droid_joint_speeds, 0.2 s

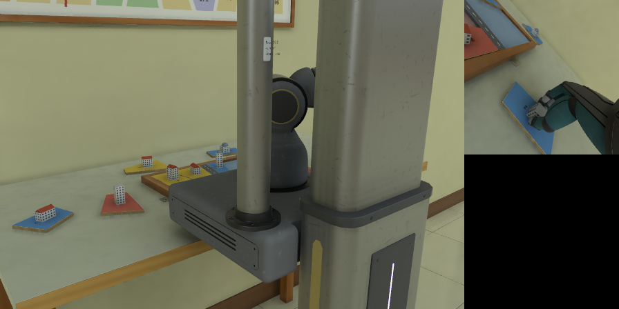R joints 124 72 65 91 -36 40 -59, 249 -433 23, 0 0 -100, 100 -6 0, 16, tips 13 24 105, 17 53 106, 4 52 105. Torso joints 538. Base. Camera -530 552 378, 77 -58 -27, -60 -80 0

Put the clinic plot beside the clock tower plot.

[0.02, -0.03, 0.02, 0.01, 0.02, 0.02, 0.00, 0.99, 0.000, 0.019, -0.004, 0.000, -0.007, -0.004, 0.000, -0.001, 0.006, 0.000, 0.000, 0.000, 0.00]
